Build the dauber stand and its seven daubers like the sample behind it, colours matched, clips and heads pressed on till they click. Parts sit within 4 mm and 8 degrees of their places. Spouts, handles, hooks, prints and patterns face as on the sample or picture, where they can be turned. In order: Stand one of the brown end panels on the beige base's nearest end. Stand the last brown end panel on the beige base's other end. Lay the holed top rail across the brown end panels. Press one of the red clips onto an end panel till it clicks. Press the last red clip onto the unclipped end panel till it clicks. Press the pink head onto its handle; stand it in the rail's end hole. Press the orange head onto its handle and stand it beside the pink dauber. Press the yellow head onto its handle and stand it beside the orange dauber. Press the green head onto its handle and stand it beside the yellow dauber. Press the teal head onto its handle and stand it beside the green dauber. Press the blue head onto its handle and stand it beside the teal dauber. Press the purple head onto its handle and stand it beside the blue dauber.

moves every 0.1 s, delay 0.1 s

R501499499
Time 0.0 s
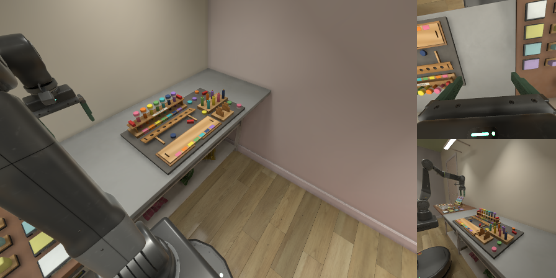C546 R388597354500600500433500426110e442512283

B499498501
R500500499 B497494503
R501500500 B495488507
B493482510
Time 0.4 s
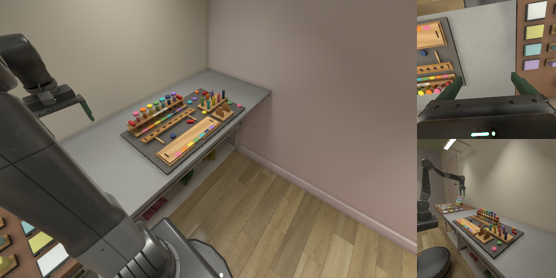C546 R388597354500600500433500426110e442512283

B490476514
B487470517
B485465520
B484460522
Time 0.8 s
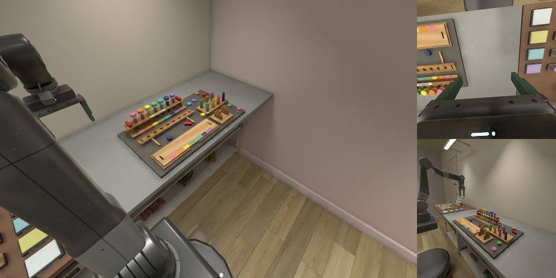C546 R389597354500600500433500426110e442512283

B482456525
B480451528
B479447530
B478444532
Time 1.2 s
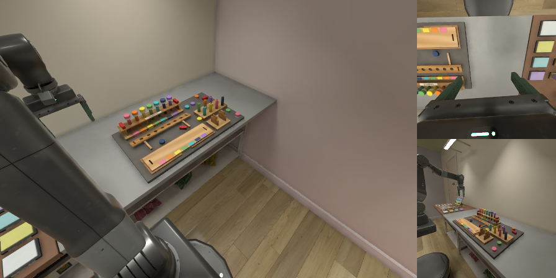C546 R388597354500600500433500426110e442512283

B476441534
B475438535
B475436536
B474435537
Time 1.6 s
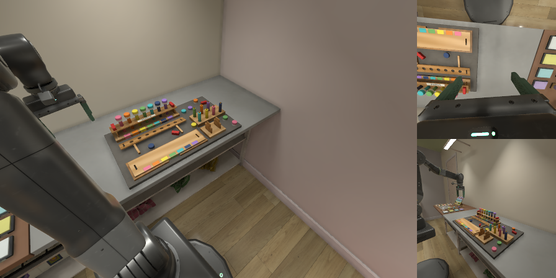C546 R388597354500600500433500426110e442512283

B474434537
B474433537
B474433538
B474434538
